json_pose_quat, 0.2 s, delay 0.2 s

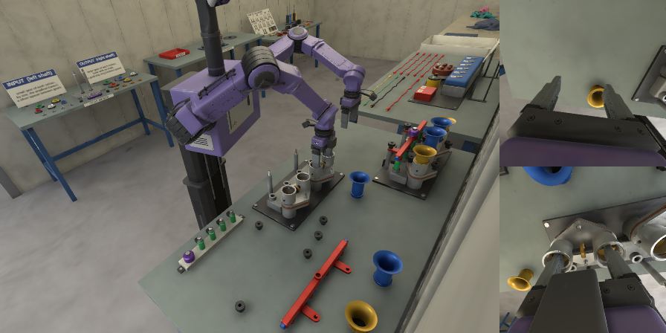R 427 71 119, 0 1 -100, -26 -97 -1, 78. L 468 380 141, 0 0 -100, -27 -96 0, 78. Base. Camera 634 -841 781, -41 70 -59, 89 44 -10
{"right": {"position": [0.427, 0.071, 0.119], "rotation": [0.003, -0.991, 0.132, 0.000], "gripper": 0.078}, "left": {"position": [0.468, 0.380, 0.141], "rotation": [0.000, -0.991, 0.137, 0.001], "gripper": 0.078}, "base": [0.000, 0.000, 0.000]}

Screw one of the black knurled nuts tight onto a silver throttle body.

{"right": {"position": [0.432, 0.056, 0.167], "rotation": [0.002, -0.997, 0.076, 0.000]}}
